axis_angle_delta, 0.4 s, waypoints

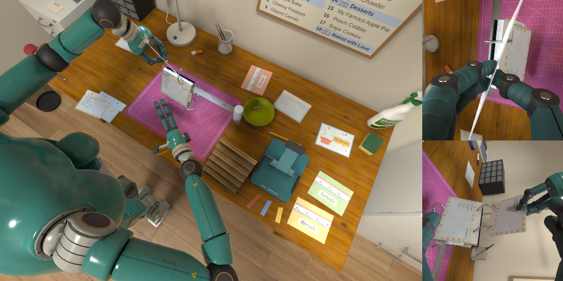R 399 -122 283, 46 87 -15, 18 7 98, 120, tips 0 -69 145, 12 68 146, -12 68 147. L 580 20 325, 35 -27 -90, -93 -5 -35, 0, tips 0 4 144, 12 -1 146, -12 -8 147. Base. Camera 218 -458 948, 28 20 -94, 55 -83 -1

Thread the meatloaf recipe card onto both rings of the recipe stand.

right position: 0.0 0.1 0.0; gripper: 12.0; index: 0.0 0.0 0.0; middle: 0.0 0.0 0.1
left position: -3.6 -0.1 -2.3; rotation: -0.03 -1.00 0.03 17.6; gripper: 0.0; thumb: 0.0 -0.3 -0.1; index: 0.0 0.1 -0.1; middle: 0.0 0.6 -0.2
base: 0.0 0.0 0.0
